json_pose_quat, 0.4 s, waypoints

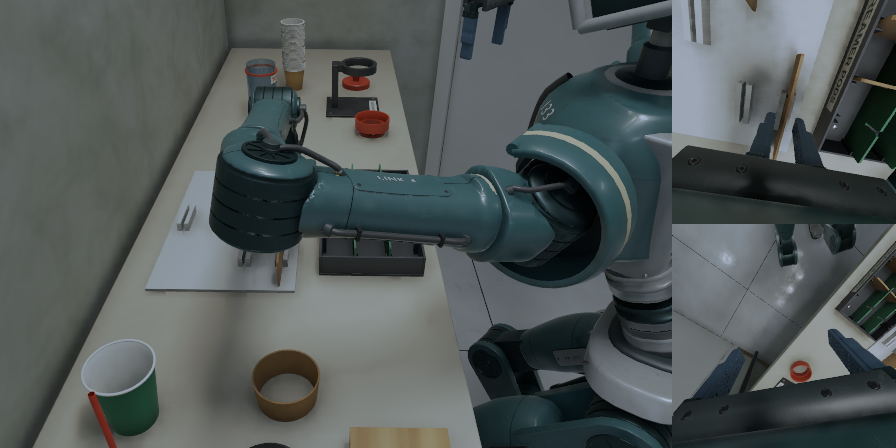R 360 -210 252, 0 0 -100, 0 100 0, 110. L 420 271 51, 0 0 -100, -76 -65 0, 24. Base. Camera -107 754 573, 53 -62 -58, -76 -66 1
{"right": {"position": [0.360, -0.210, 0.252], "rotation": [0.000, 0.000, 1.000, 0.000], "gripper": 0.110}, "left": {"position": [0.420, 0.271, 0.051], "rotation": [0.001, -0.908, 0.420, 0.001], "gripper": 0.024}, "base": [0.000, 0.000, 0.000]}

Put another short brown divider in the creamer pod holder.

{"left": {"position": [0.420, 0.272, 0.037], "rotation": [0.002, -0.908, 0.420, 0.000]}}
